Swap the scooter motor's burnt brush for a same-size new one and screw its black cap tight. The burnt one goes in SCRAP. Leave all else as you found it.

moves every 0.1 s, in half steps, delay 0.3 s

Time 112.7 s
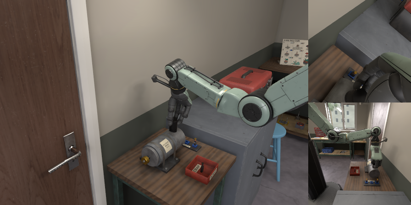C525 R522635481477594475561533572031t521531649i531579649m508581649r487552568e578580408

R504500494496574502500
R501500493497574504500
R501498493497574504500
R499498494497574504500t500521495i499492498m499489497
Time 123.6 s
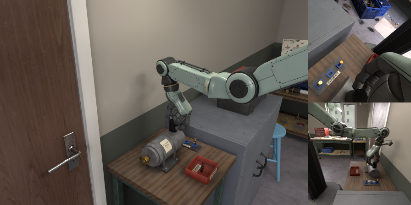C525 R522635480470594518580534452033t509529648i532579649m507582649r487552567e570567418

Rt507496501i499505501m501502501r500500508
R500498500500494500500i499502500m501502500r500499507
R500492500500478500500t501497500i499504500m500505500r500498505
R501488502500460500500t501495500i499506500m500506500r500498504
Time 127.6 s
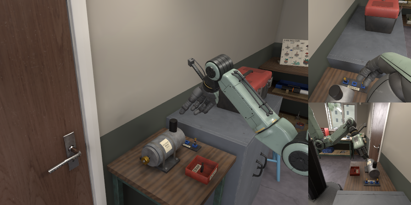C525 R536611464445582513563531572079t519507649i531605650m508605650r487548580e603602380

done
